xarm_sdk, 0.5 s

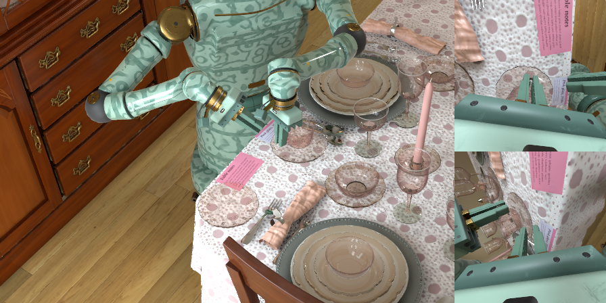R 520 -127 52, 53 64 -56, -35 -43 -83, 13. L 608 -96 67, 2 -8 -100, -97 -24 0, 6. Camera 1952 -614 1400, -70 19 -69, 34 94 -8
right.set_servo_cartesian([519.7, -127.1, 51.6, -123.9, -0.2, -39.6])
right.set_gripper_position(100)
left.set_servo_cartesian([608.4, -95.7, 66.8, 179.9, -4.8, -75.9])
left.set_gripper_position(48)

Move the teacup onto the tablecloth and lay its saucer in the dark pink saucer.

right.set_servo_cartesian([519.7, -127.1, 51.5, -123.8, -0.2, -39.5])
left.set_servo_cartesian([607.1, -96.1, 47.2, 179.9, -4.7, -75.9])
left.set_gripper_position(0)
